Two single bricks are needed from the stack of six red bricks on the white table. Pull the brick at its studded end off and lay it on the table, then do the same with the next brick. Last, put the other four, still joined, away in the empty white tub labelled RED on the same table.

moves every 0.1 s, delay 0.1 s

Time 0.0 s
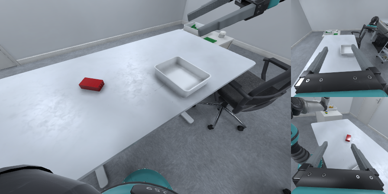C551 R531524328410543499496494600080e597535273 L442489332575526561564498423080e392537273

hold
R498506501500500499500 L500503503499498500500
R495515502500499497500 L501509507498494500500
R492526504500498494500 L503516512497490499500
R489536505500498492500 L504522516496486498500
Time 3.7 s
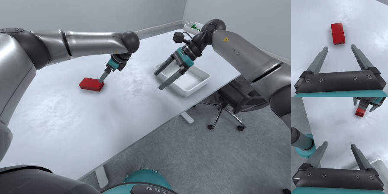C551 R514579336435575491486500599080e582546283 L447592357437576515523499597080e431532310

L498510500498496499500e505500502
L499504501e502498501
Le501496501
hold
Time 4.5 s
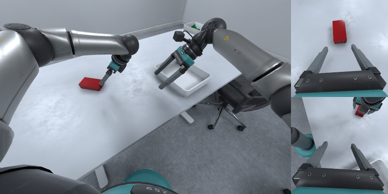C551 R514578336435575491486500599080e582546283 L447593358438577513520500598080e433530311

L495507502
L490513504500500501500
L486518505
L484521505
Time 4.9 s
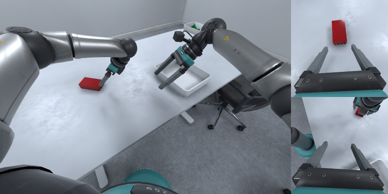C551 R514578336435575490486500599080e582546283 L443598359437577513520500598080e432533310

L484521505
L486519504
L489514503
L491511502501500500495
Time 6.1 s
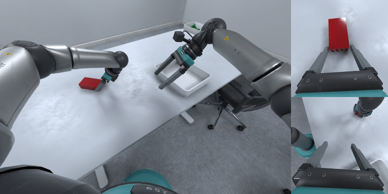C551 R514578336435575490486500599080e582546283 L434610361437576513520500598064e430538309

hold
hold
hold
L502495500500503500500
L504490500500508500500
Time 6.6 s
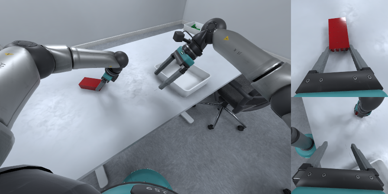C551 R514578336435575490486500599080e582546283 L435609361437577514522500598063e429537308

L505488499500512500500
L508491497500515500500
L509495497500517500500
L509498498500517500500
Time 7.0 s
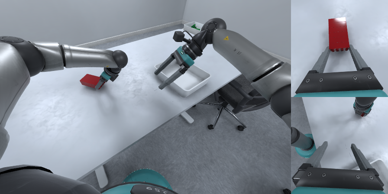C551 R514578336435575490486500599080e582546283 L437605360441577526540499592063e423534306

L510498498500517501500
L510498498500518501500
L510499497500518500500
L510499497500517500500e488494493
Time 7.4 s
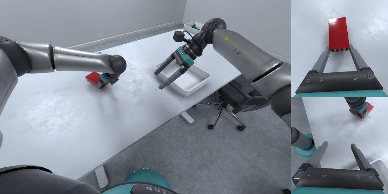C551 R514578336435575490486500599080e582546283 L442605359450576541563500577063e418533303

L510499497500517500500e489495493
L510499497500518500500e488496492
L510500497500518500500e488496492
L511499497500517500500
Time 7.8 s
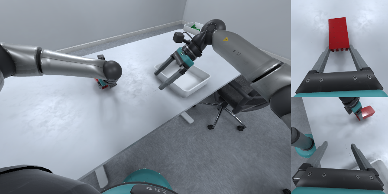C551 R514579336435575490486500599080e582546283 L446605358463576553582500557063e413531300

L511499496500517500500
L511498496500518500500
L511499496500518500500
L511499496500517500500
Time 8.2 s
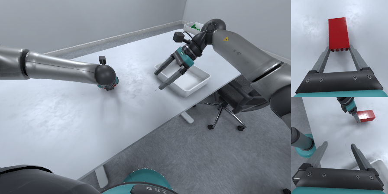C551 R514579336435575490486500599080e582546283 L451604356478576561594500533063e408530296

L511499496501517500500
L511499496501518500500
L511500495500518500500
L511499495500517500500e491494491
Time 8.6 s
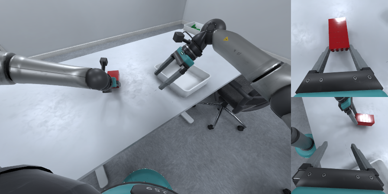C551 R514579336435575490486500599080e582546283 L456604354496576565600500507063e403530291

L511500495500517500500
L511500494500518500500
L511501494500518500500
L511501494500517500500e491502489
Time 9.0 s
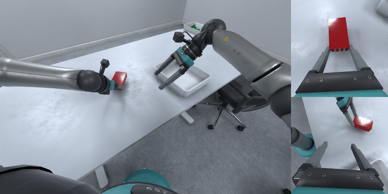C551 R514579336435575490486500599080e582546283 L461604352513576564598500480063e399528287

L511501494500517500500e492502490
L511501494500518500500e494501492
L511501493500518500500e496500494
R499500500 L510501493500517500500e497501495
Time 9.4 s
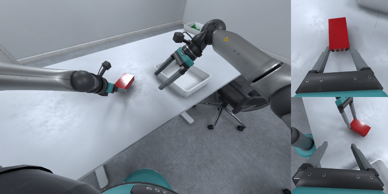C551 R514579336435575490486500599080e582546283 L466605349530576558589500454063e397529283

R494502502 L510501493500518500500
R488505503 L511501493499518500500
R484505504 L510501493500518500500e501498501
R484506505 L510501492500518500500e501501501
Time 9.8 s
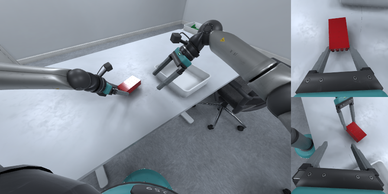C551 R510580337435575490486500599080e578547284 L471605346545576548573500432063e396528283

R484506505 L510501491500518500500e502499503
R484506505 L511501492500518500500e503500504
R485507504 L510501492500518500500e503503504
R486509504 L509501491500519500500
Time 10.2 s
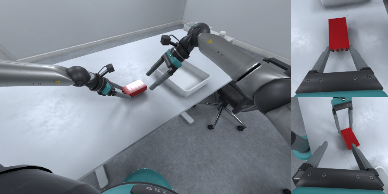C551 R502583339435575490486500599080e573547287 L476606343557576532550500413063e397529284

R489513502 L510502491500519500500
R492515500 L511503491500518499500
R494516500 L509504491500516499500
R494517500 L507503493500514499500
